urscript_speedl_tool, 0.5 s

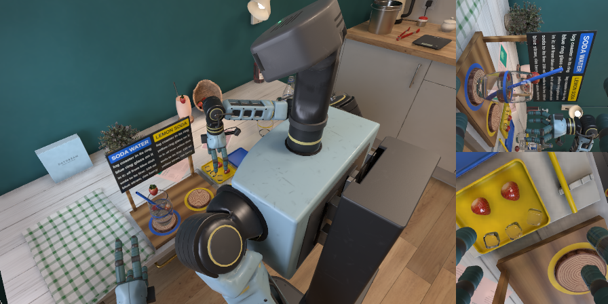R -67 700 771, -1 100 0, 25 0 -97, 89, tips 19 -53 131, 19 52 131, -19 52 131, -19 -52 131. L -271 657 353, -29 7 96, 3 -100 8, 112, tips 19 66 131, 19 -66 131, -19 -66 131, -19 66 131. Base. Camera 823, -3 65 76, 100 4 0

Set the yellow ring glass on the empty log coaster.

speedl(in_tool([0.198, -0.173, -0.059, 0.01, 0.01, 0.24]), a=5) # right
rq_move(52) # right
set_thumb([0.000, 0.000, 0.000]) # right
set_index([0.000, 0.000, 0.000]) # right
set_middle([0.000, 0.000, 0.000]) # right
set_ring([0.000, 0.000, 0.000]) # right
speedl(in_tool([-0.001, 0.000, 0.000, 0.00, 0.00, 0.00]), a=5) # left
rq_move(0) # left
set_thumb([0.000, 0.000, 0.000]) # left
set_index([0.000, 0.000, 0.000]) # left
set_middle([0.000, 0.000, 0.000]) # left
set_ring([0.000, 0.000, 0.000]) # left
set_base([0.000, 0.000, 0.000])
